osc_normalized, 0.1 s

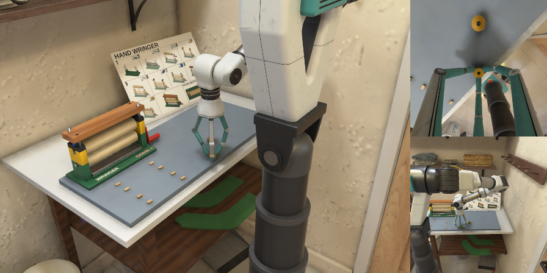R 367 -205 35, 0 0 -100, -99 -17 0, 21, tips 0 -16 198, 14 8 198, -16 9 199. Base. Camera -306 624 706, 56 -67 -49, -77 -63 -3

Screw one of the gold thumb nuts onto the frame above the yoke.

[0.045, 0.024, 0.074, 0.002, 0.003, 0.028, 0.93, 0.000, 0.000, 0.000, 0.000, 0.000, 0.000, 0.000, 0.000, 0.000, 0.000, 0.000, 0.000]
